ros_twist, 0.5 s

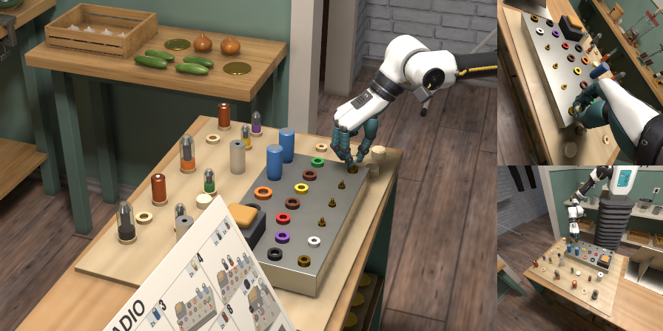R 391 -374 93, -1 0 -100, 96 27 -1, 5, tips 13 36 124, 24 57 126, 6 55 125, -10 41 56, -22 41 51. Base. Camera 636 896 882, -2 -84 -53, -100 3 0

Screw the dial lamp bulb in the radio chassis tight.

twist: {linear: {x: -0.001, y: 0.001, z: 0.000}, angular: {x: 0.00, y: -0.01, z: -1.88}}
gripper: {position: 0.000}
thumb: {thumb_x: 0.000, thumb_y: 0.000, thumb_z: 0.000}
index: {index_x: 0.000, index_y: 0.000, index_z: 0.000}
middle: {middle_x: 0.000, middle_y: 0.000, middle_z: 0.000}
ring: {ring_x: 0.001, ring_y: 0.003, ring_z: -0.001}
little: {little_x: -0.001, little_y: 0.003, little_z: -0.003}
cmd_vel: {linear: {x: 0.000, y: 0.000}, angular: {z: 0.000}}
